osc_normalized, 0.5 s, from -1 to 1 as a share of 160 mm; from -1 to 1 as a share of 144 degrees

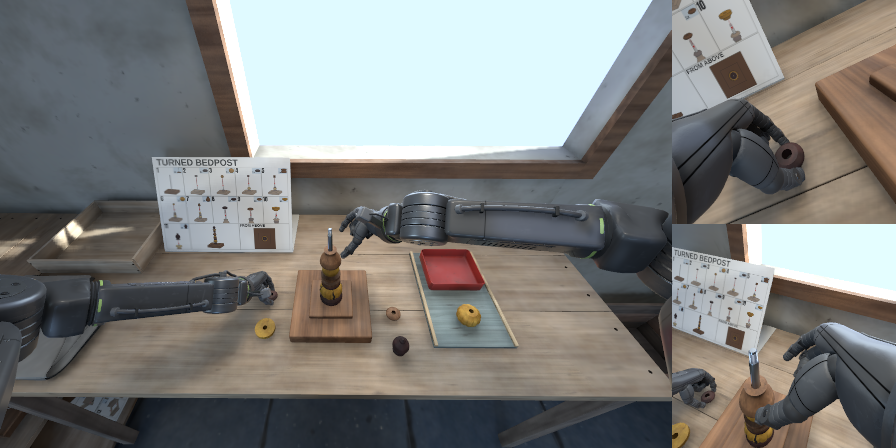R 522 -16 1038, -2 57 -82, 100 4 0, 41, tips 13 3 105, 13 76 105, 5 37 62, -9 34 55, -18 33 50. L 543 179 799, 3 -31 -95, -100 -9 0, 17, tips 13 -18 104, 13 -59 105, 5 -37 53, -8 -35 47, -18 -35 43. Base. Head 0 42. Camera 138 1 1432, 74 0 -67, 0 -100 0

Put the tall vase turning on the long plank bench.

[0.001, 0.004, -0.008, 0.000, 0.000, 0.000, -0.03, 0.000, 0.000, 0.000, 0.000, 0.000, 0.000, 0.000, 0.000, 0.000, 0.000, 0.000, 0.000, 0.000, 0.000, 0.000, -0.004, -0.004, -0.017, 0.000, 0.000, 0.000, 0.95, 0.007, 0.003, 0.005, 0.000, 0.000, 0.000, 0.000, 0.000, 0.000, 0.001, -0.011, -0.011, 0.000, 0.000, 0.000, 0.000, 0.000, 0.000, 0.000, 0.000]
